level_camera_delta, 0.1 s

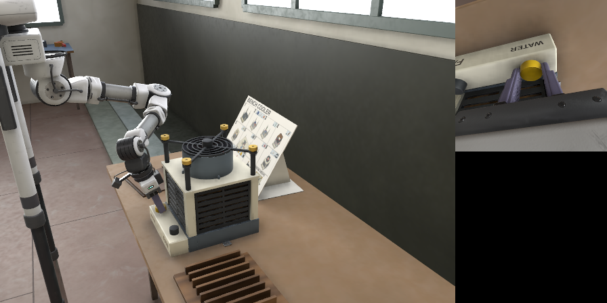R -231 658 1101, 28 95 13, -42 0 91, 35. Base. Camera 725, -1 40 92, 100 2 0

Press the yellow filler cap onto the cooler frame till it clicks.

R499497500500500500515 B500500500
